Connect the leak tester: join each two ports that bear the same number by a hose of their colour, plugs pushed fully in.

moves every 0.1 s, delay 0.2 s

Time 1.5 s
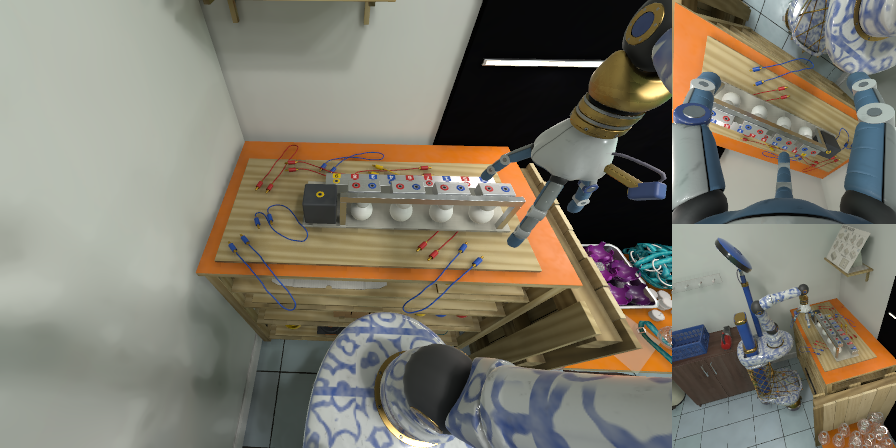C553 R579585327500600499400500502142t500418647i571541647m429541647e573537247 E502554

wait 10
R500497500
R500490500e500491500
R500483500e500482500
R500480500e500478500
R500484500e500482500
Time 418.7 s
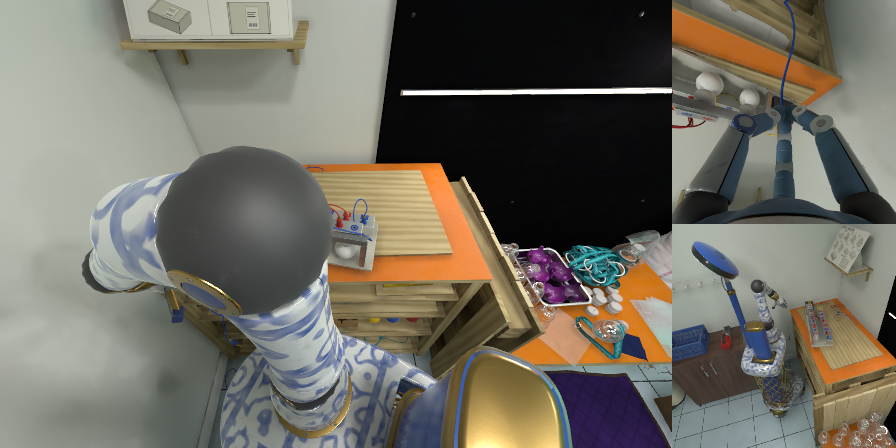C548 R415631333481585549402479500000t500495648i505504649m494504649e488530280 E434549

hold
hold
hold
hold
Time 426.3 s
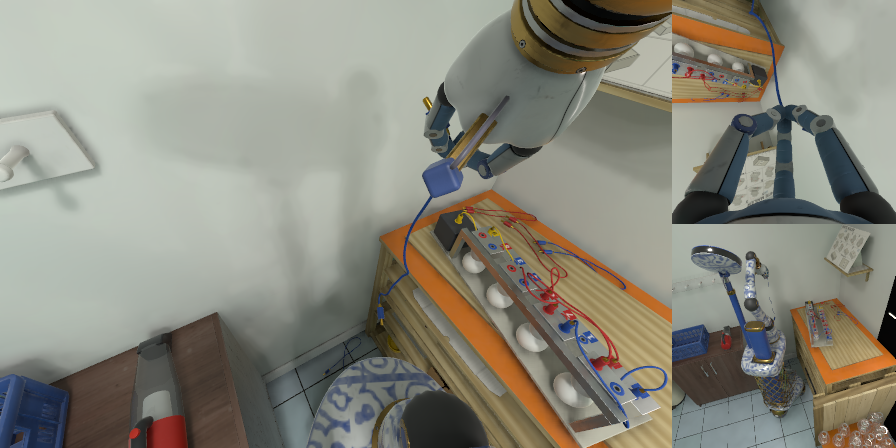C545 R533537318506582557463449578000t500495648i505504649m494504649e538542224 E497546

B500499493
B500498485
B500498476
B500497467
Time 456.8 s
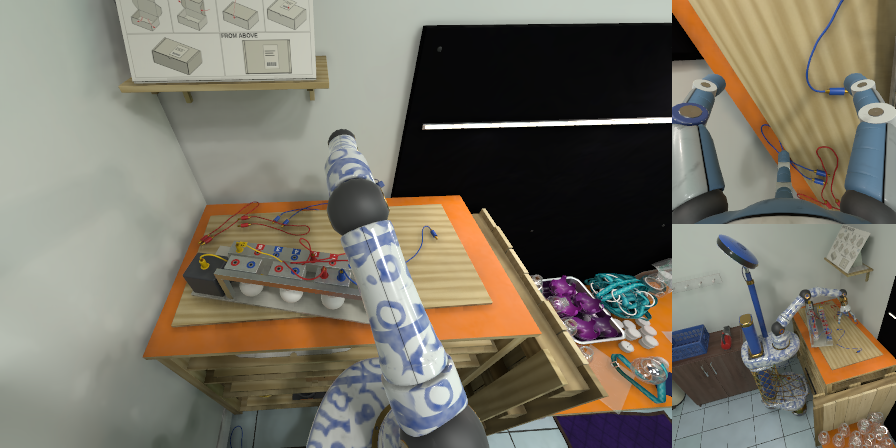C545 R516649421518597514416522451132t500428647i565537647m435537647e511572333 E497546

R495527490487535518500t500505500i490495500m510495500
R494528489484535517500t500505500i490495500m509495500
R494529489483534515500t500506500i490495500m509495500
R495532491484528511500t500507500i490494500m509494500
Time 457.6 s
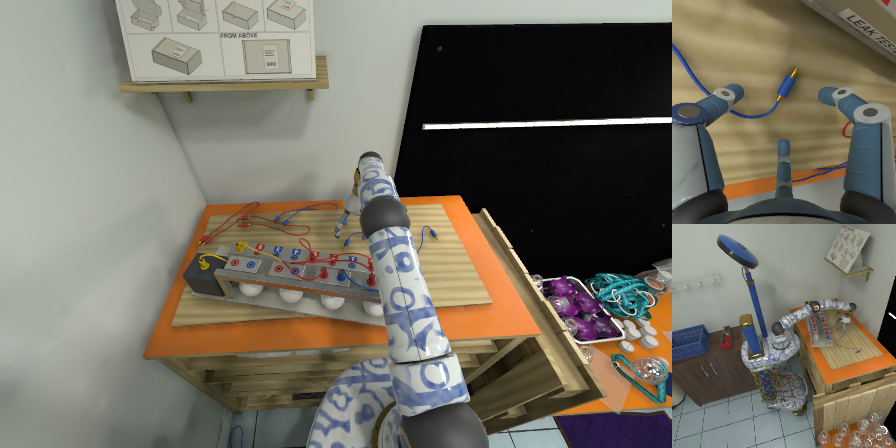C545 R510674412474594479409484537085t500444647i541524647m458524647e525594347 E497546

R498506500500500501500t500511498i490494489m510494488
Rt500512495i490494493m510495492
Rt500513494i491494497m509495496
Rt500511492i494496499m509495499
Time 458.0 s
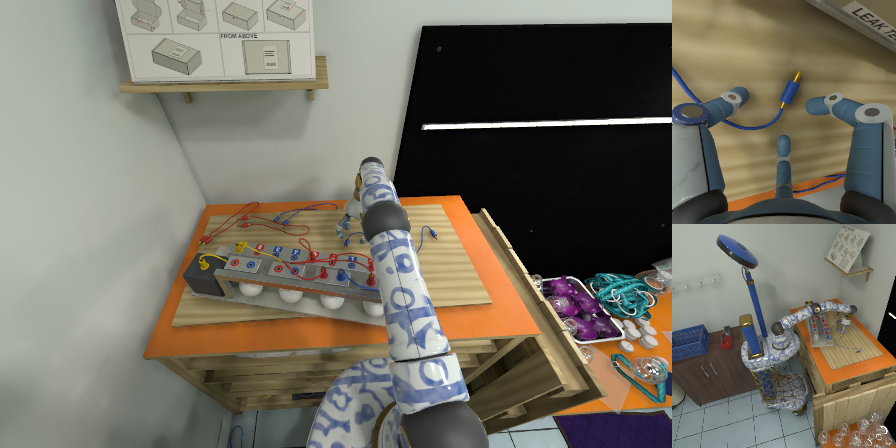C545 R510675412475594478409485539059t500451646i527516634m472516635e525596347 E497546

Rt500513491i496497500m504497500
Rt500512493i496498500m504497500
Rt500509496m503498500
Rt500506499
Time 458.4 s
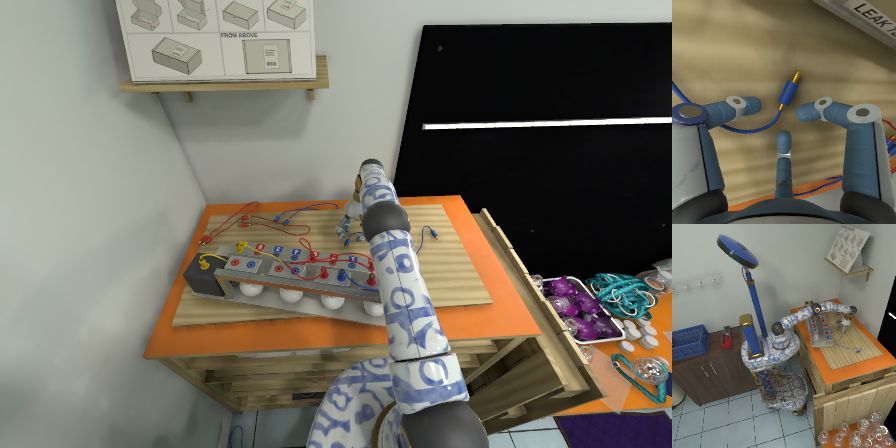C545 R510676412474594478409484539035t500469635i520511633m480511633e525596347 E497546

Rt500505499
Rt500506500
Rt500502499i497499499m503499499
Rt500501500i499500500m501500500
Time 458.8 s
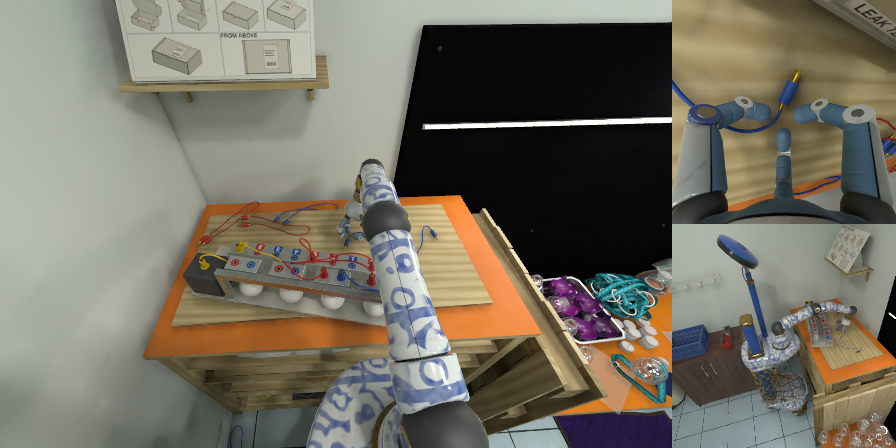C545 R510676412474594478409484538025t500477633i517510632m483509633e525595347 E497546

Rt500501499i498499499m502499499
Rt500502500i501500500m499501500
hold
R500500501i501500501
R499501501501500501500
R499503501
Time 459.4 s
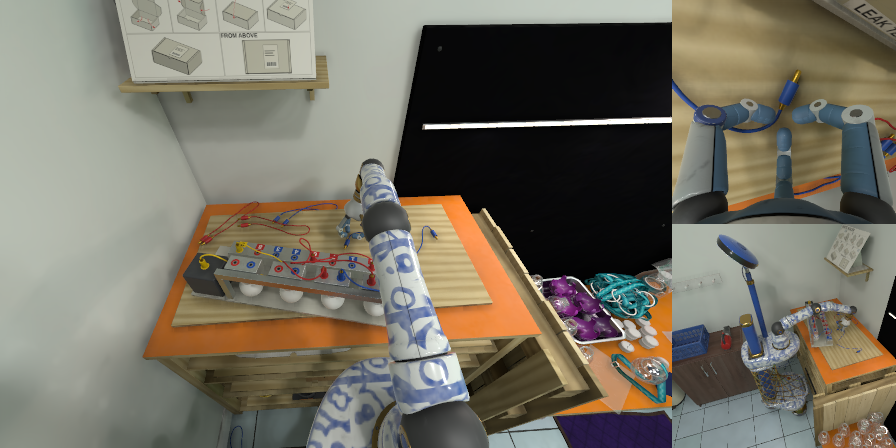C545 R510676412474594478409484538022t500481632i516509632m484510632e525596347 E497546

R499504500
R500504500
R500504500
R500504500
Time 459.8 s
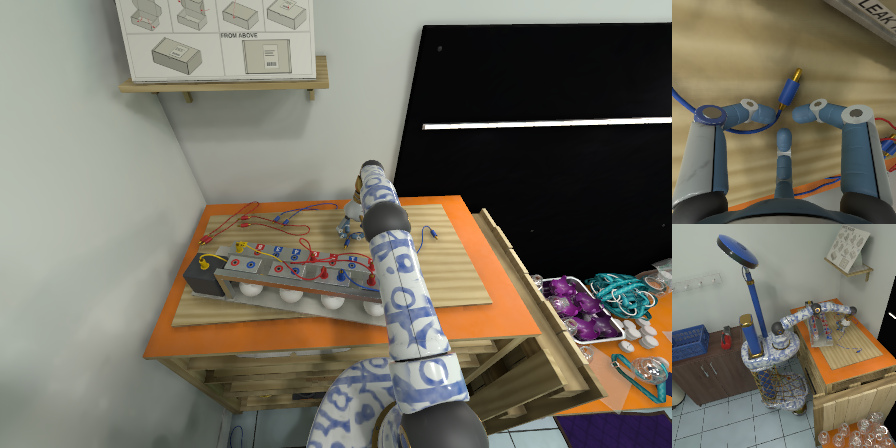C545 R509678412473594479409482538022t500481632i517509633m484510632e525596347 E497546

R500503500
R500503500
R501503500
R500503500
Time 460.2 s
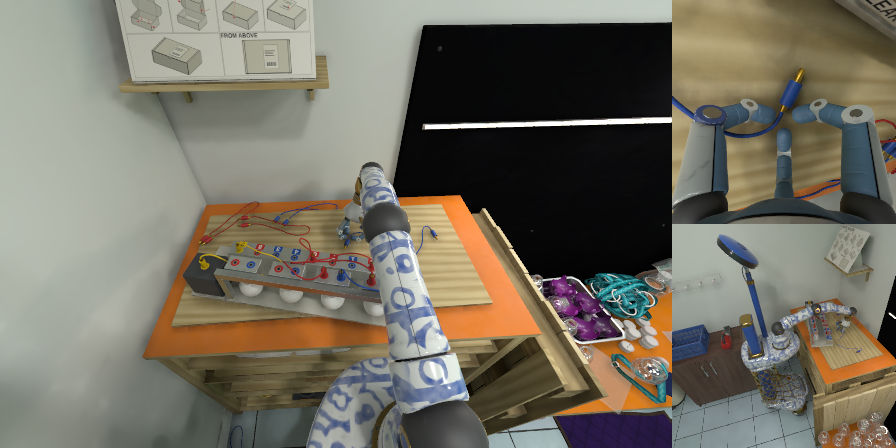C545 R509679412473594479409482538022t500481632i517509633m484510632e525597347 E497546

R500500500t500499501
Rm499499501
hold
hold
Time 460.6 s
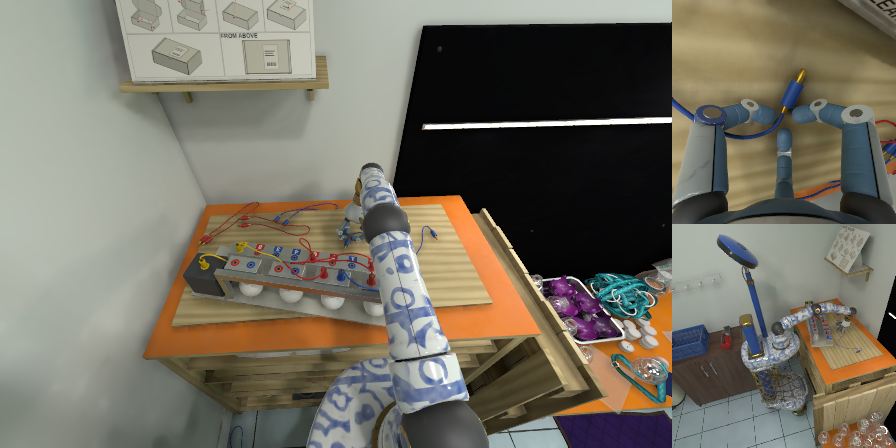C545 R509680412473594479409482538022t500481632i517509633m483510632e525597347 E497546

R500500500t500499501
hold
Rt500504501i496498500m504498500
hold
Rt500505500i495498500m505497500
R500500500t500502498i497498498m503498498
Rt500504497i494496496m506496496
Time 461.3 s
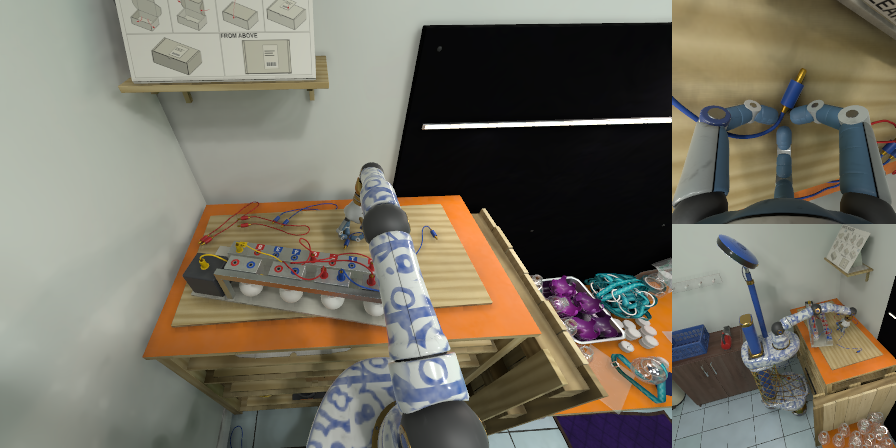C545 R509680412473594479409483538014t500485633i513508633m487508633e525597347 E497546

Rt500506496i491495494m509495494
R500500500
R500501500t500498502i502502503m498501503
Rt500500501i500500501m500500501
